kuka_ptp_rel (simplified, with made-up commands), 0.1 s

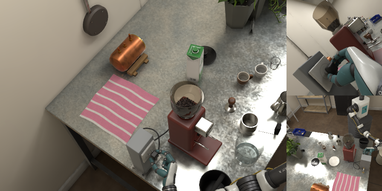R joints 42 -7 59 78 93 -23, 600 -347 186, 58 -82 -3, -79 -57 23, 26, tips 14 25 124, 23 68 125, 6 64 125, -10 43 56, -22 42 51. Torso joints 420. Camera 570 232 1629, 3 -52 -85, -99 13 -11

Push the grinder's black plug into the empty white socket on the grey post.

PTP_REL {A1 0.70, A2 0.34, A3 -1.20, A4 0.35, A5 -0.03, A6 0.50}
GRIP(10.7)
